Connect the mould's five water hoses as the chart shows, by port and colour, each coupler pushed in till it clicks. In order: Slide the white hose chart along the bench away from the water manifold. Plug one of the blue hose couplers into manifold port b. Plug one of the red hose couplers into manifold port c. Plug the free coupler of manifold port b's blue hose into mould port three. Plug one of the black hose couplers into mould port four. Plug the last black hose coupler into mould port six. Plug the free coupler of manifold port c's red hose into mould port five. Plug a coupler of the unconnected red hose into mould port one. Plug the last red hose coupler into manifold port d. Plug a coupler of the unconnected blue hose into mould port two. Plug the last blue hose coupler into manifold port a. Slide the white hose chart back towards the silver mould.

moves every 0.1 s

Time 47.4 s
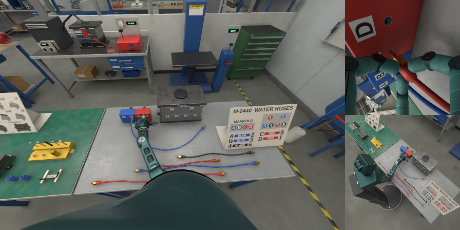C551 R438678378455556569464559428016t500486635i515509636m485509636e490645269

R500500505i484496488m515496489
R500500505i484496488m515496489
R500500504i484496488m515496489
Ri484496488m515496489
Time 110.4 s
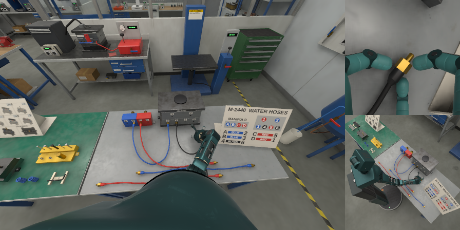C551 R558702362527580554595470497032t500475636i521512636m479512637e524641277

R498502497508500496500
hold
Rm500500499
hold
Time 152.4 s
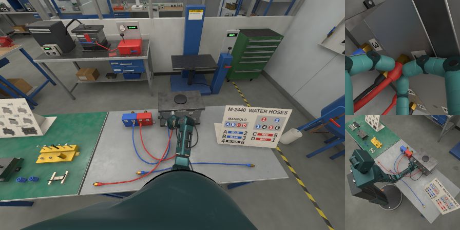C551 R502671382493559580583459537015t500479637i508505632m485509636e510643279

R500500500t500495499i507504501m495503500
R500498498t500493499i512507503m494504500
R500495496t500496500i514508505
R501488491t500500501i514508505
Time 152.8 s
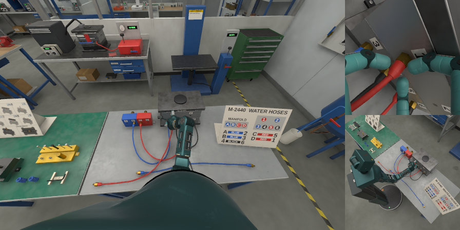C551 R502671381493559580583459537031t500472636i517510634m479512636e509643278

R501483488t500502500i511506504
R501488492t500502500i503502501
Ri498499500
Ri496498499
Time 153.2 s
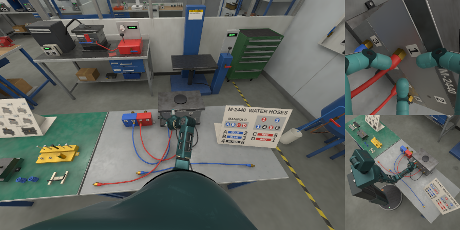C551 R503666378493559580583459537037t500474637i525514637m478513637e510644276

R500500500
R499499499i498499500
R496491497500498500500
R491483494500496499500
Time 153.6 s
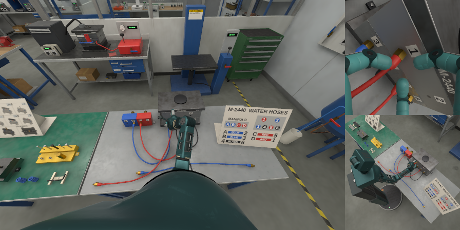C551 R502664377492559580583459538034t500475637i522513637m478513637e509644276

R474481488499489497500
R456485482498483495500
R446493478497480496500
R443502475497480497500
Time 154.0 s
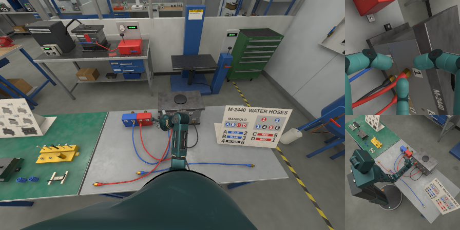C551 R485658370478562576570456556034t500475637i522513637m478513637e506644277

R445509471497481498500
R447513467496482499500
R449514464496483500500
R452515462497483500500
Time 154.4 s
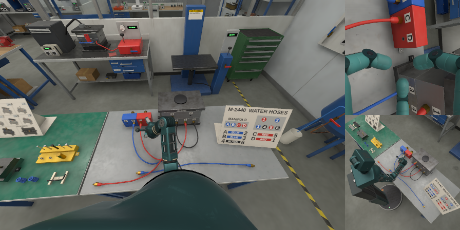C551 R461663356461566564551458575034t500475637i522513637m478513637e500645272

R454516459497483500500
R455516457497483499500
R457515456498483499500
R459516454498483499500
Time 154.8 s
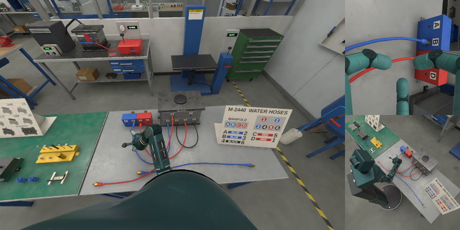C551 R441670337448569550530460587034t500475637i522513637m478513637e496647265

R461516453497483499500
R462516452497482498500
R462516452497481498500
R463516452497481498500
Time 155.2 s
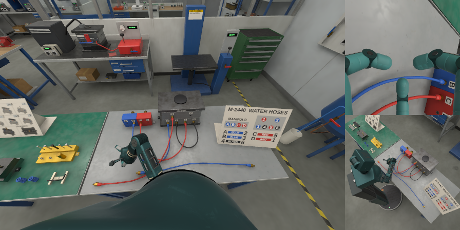C551 R423678315439572532505463593034t500475637i522513637m478513637e493648260

R463516452497482497500
R462515452497482497500
R462515452497482497500
R463515454498483498500
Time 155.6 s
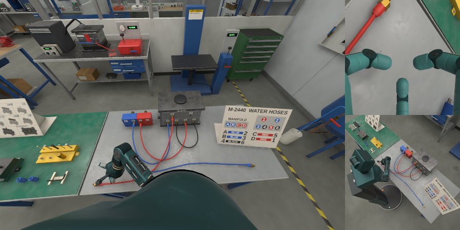C551 R407685294436576513478467592034t500475637i522513637m478513637e487647259

R468516461499485498500
R475516470499489498500
R484514482499493499500
R492510492
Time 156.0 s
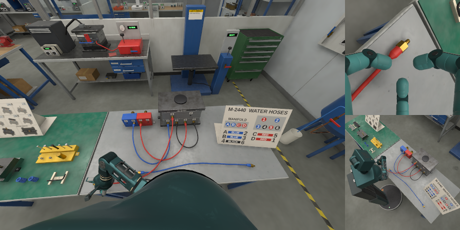C551 R395692280437578501462469587034t500475637i522513637m478513637e480646259

R497505498
hold
hold
hold
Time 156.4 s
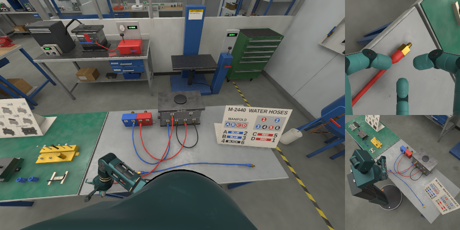C551 R394693279437578500462469587034t500475637i522513637m478513637e480646259

R489509501500499501500
R480518501
R481520501500500501500
R488517501
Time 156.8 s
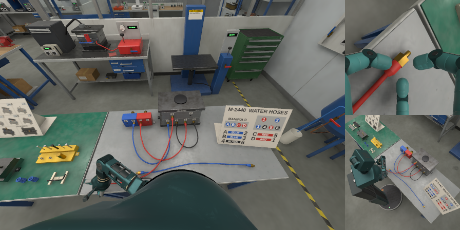C551 R388700280436577500462469587034t500475637i522513637m478513637e475643261

R495512500
R500508500t500502500i497499500m502499500
R501505500t500505500i496497500m504497500
Ri495497500
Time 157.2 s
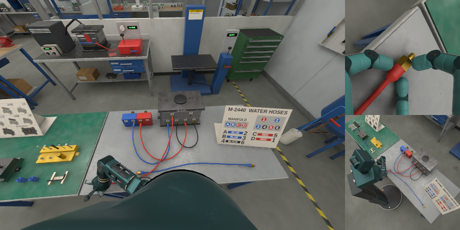C551 R387703280436577500462468587028t500478637i519511637m480511636e473643262

R500503500t500504500i495497500m504498500
R500503500t500503500i495497500m504498500
R500503500t500503500i495497500m504498500
Rt500504500i495497500m504498500
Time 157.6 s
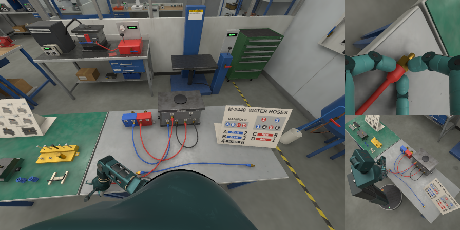C551 R387703280436577500462468587018t500482637i514508637m485509637e473643262

R500503500500500500500t500500499i499499499m500500499
Rt500502498i495497497m504498497
hold
R501502499
R501498499
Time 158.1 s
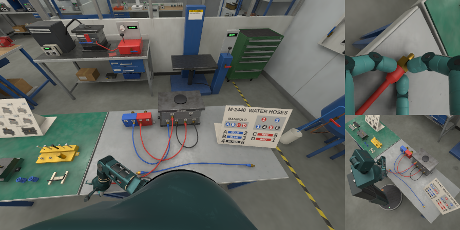C551 R387703280435576500462468587018t500482636i514508636m485509636e473643262

R501492500i496498498
R501484500
R501480500t500505498i498499500m506496497
R500486500t500505497i498498499m507496496
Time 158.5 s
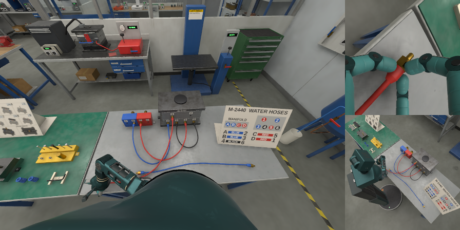C551 R387697280436577500462468587015t500482636i511506634m485509636e474643261

R500494500t500506497i497498499m508495495
Rt500506496m508494494
Rt500507495m509494493
R500498501t500508495i497498499m510493493
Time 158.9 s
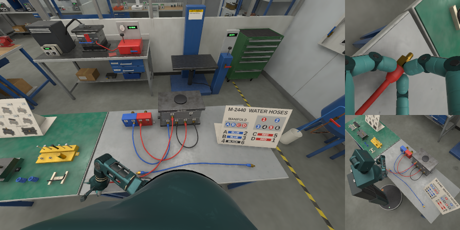C551 R387696280436577500462468587014t500482637i510506634m485509637e474643262

R503490505500502501500m510493492
R507479513499504501500t500509494i496498498m511492491
R516470527498508501500m512491490
R523464541498513501500t500510493i496497498m512491490
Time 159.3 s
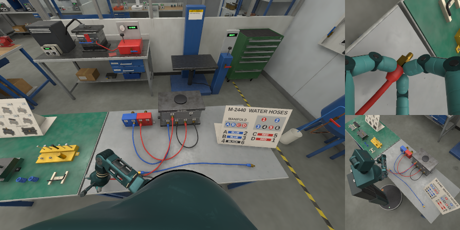C551 R389690284435576502466468589014t500482637i509505634m485509637e477644263

R526464547497517502500m512490489
R526466549496520503500i497498499m512490489
R522468550494523504500t500510492i497498500m512490489
R517472549493525505500m512490489
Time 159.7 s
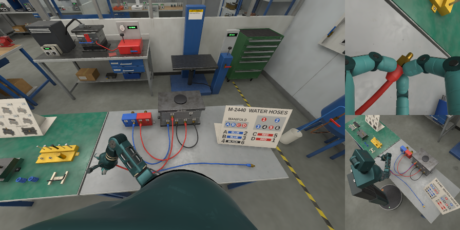C551 R401673308435574518497474597013t500482637i508505633m485509637e481644268

R516481549492525506500m512489488
R518491549492525506500i498498500m512489488
R524496549494524506500t500511492m512489488
R530499548495522506500i498498501m512489488
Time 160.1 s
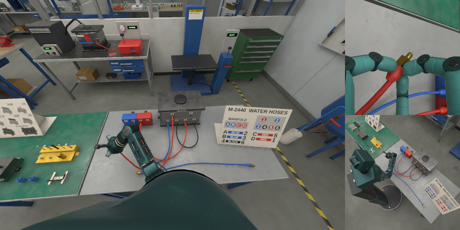C551 R410667330438571533535487593013t500482637i508505634m485509637e486643273

R535503547496521506500i498499501m512489488
R537506546498521506500m512488488
R537509545499520506500m512488488
R537511545499520507500i499499500m512488487
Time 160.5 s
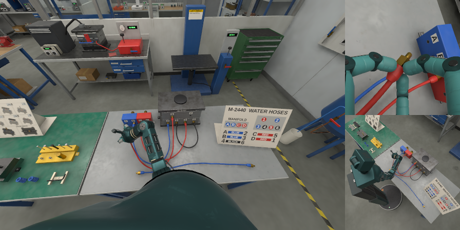C551 R426669350444567548562496578014t500482637i509505635m485509637e492643276

R539514545499521508500m512488487
R540519541499521508500i499499500m512488487
R538528535498521508500m512488488
R535535527498520508500i499499501m512488488
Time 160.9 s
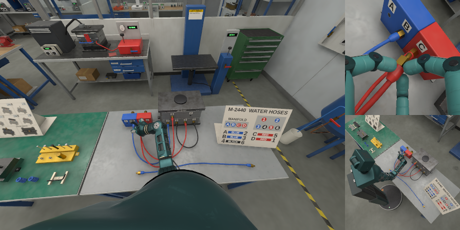C551 R443678369453562563583507555014t500482637i509505635m485509636e497643277

R528536520498517505500m511488488
R519532514498512503500m511488488
R509520510499507501500i499499500m511488488
R503510507500503500500i499499500m511488488
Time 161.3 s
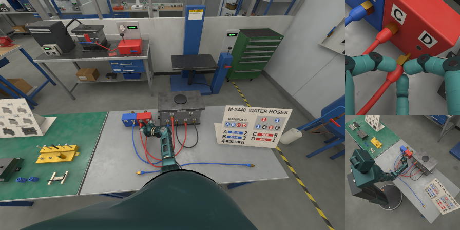C551 R452691376462562569591513538014t500482637i509505636m485509636e499643279

R501504503t500509493i500499501m510489490
R500501501t500508494i501500501m508491492
Rm508491492
Rt500509493m509490491
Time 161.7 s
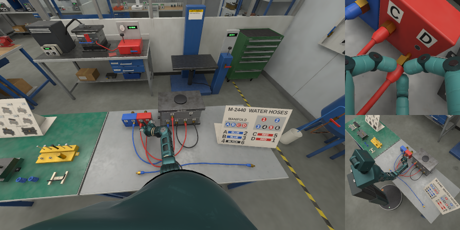C551 R453692377463561570592513538014t500482637i510506636m485509636e499642280

Rm509490491
R500499500m509490491
R501497503m509490491
R502496506m509490491
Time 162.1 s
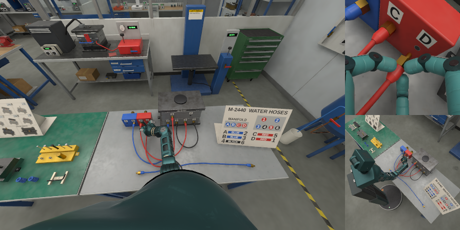C551 R453691377463561570592513538015t500482637i510506636m485509636e499642280

R502497507m509490491
R501499506m509490491
R500499505m509490491
R500500505m509490491
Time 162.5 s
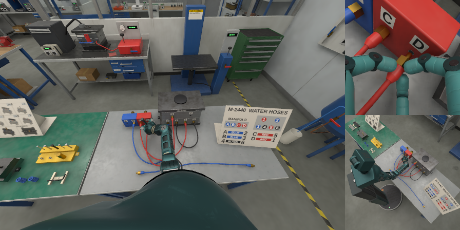C551 R453691380463561570592513538015t500482637i510506636m485509636e499641283

R500500505m509490491
R500500505m509490491
Rm509490491
R500499502t500508494i500499500m509490492
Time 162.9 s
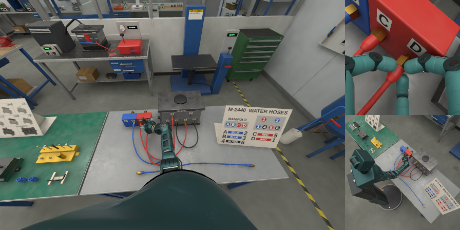C551 R453691382463561569592513538015t500482637i510506636m485509636e499640285

Rt500509493i499499499m510490490
Rt500510492i498498498m511489489
Rt500512491i495497497m513487488
R500500501503502500500t500513491i495496497m514487487
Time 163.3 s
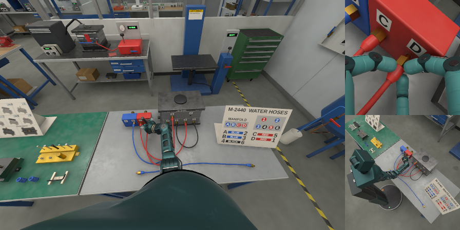C551 R453691382463561569592513538014t500482637i510506636m485509636e498640286

R500500501507504501500m514487487
R500500502509505501500t500512491m513487487
R500500504508504500500i496497498m513487487
R499500507505502500500i497497498m513487487
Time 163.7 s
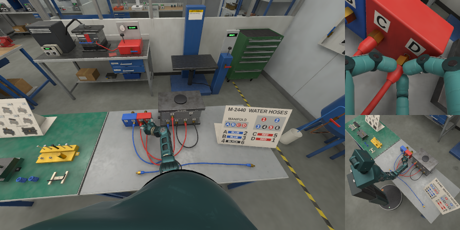C551 R453691383467553578594509534013t500482636i508505635m485509636e498642282

R499499511i498498499m513486487
R499499514m513486487
R499499514i499499500m513486487
R500499516t500511493i491495492m515491489
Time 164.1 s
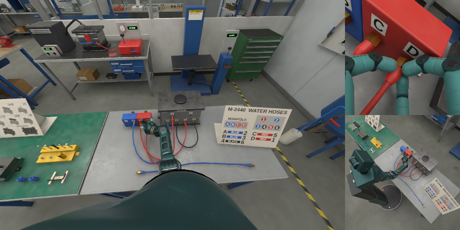C551 R452691385466552578594509534013t500482636i508504634m485509636e497640286

R499499519
R499499521
R499499521500501500500i495497497
Rt500510495i499500502m513492491
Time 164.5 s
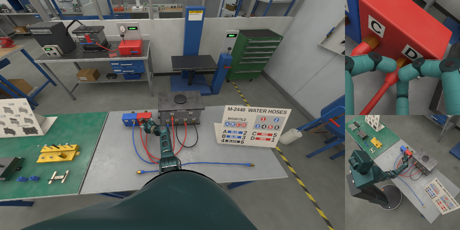C550 R452691388466552578594510534009t500482635i503502627m485509636e497639289

Rt500507497i502501505m510494494
Rt500505499i505503507m507496497
Rt500504499i507504507m505497498
R499498518
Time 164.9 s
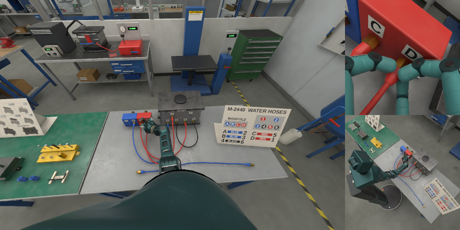C550 R452691388466553578594510534010t500482635i503501627m484509636e497639290

R500498513
R500498507
R501499502
R501499498i506503506
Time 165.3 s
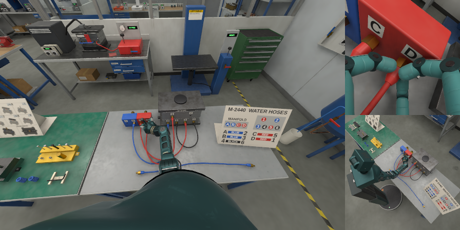C551 R453691385467552579594509533010t500482636i504502629m484509636e498640284

R501499495i505503505
R501499494i503502503m506497496
R501499495t500506497i499499500m508496496
Rt500507496i498499499m509495494
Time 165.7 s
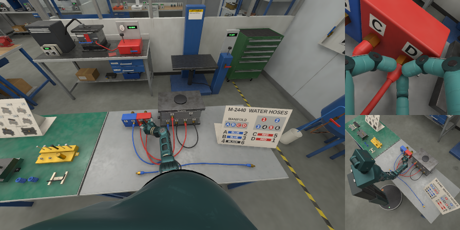C551 R453690383467552579594509533012t500482637i507504633m485509637e498641281

hold
Rt500508495i498499499m511494493
Rt500507496m508495495
R500501499t500502499i499500500m503498498
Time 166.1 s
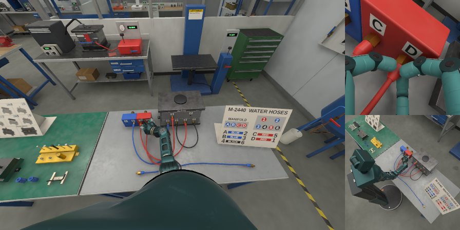C551 R453690384467552579594509533010t500482638i504502631m485509638e498641281

R500501501t500499500i502501501m499500500
R500500501t500498500m499501500
Rt500497500i503502501m498501500
Rt500497500i503502500m497502500
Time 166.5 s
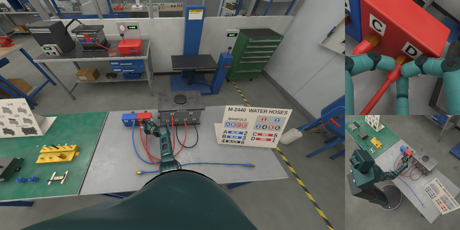C551 R453691384467552579594509533015t500479638i507504632m484510638e498641282

Rt500495500i508504501m495503500
R500499498t500494499i513507502m494503499
R502496495t500497499i514508504m496502499
R506489492i514508504
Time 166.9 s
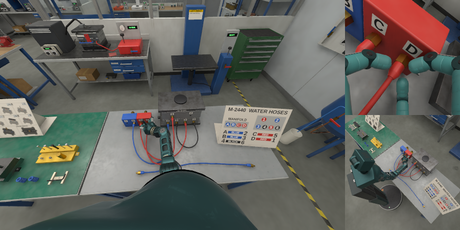C551 R453689383467552579594509533031t500474637i518511634m478513637e498642281

R509485489i511506504
R507490491i504502502
Ri499499501
Ri497498500
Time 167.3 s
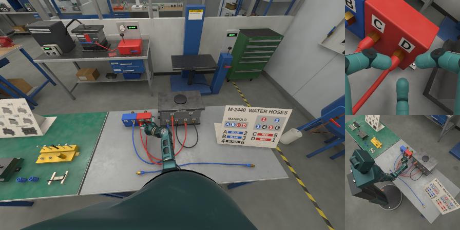C551 R456686380467552579594509533036t500474637i524514637m478513637e499644276

hold
hold
hold
R501491497
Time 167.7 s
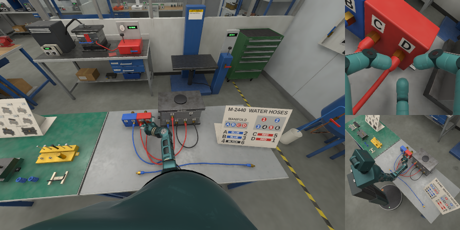C551 R456686380467552579594509533035t500474637i522513637m478513637e499644276

R503482494
R509470489500500499500
R516460484499502497500
R525457480498504496500
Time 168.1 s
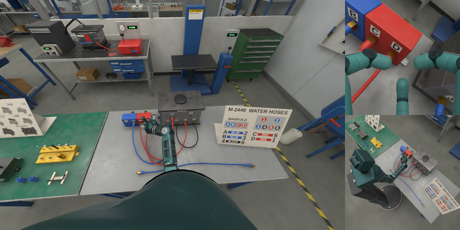C551 R461671374470554579595507531035t500474637i522513637m478513637e501646269

R534460477497507495500
R543466477495509494500
R549472477494511494500
R554480478493513494500
